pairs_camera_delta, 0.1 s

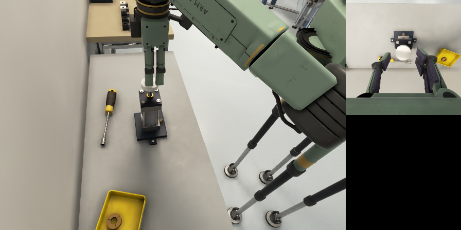R -52 -115 522, -9 62 78, 20 78 -59, 63. Base. Camera 584, 8 -62 -78

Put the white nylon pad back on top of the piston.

position x=+28 y=-12 z=-8 rotation rx=-0.1 ry=+0.1 rz=-0.1 | base forward=+0 left=+0 turn_left=+0.0
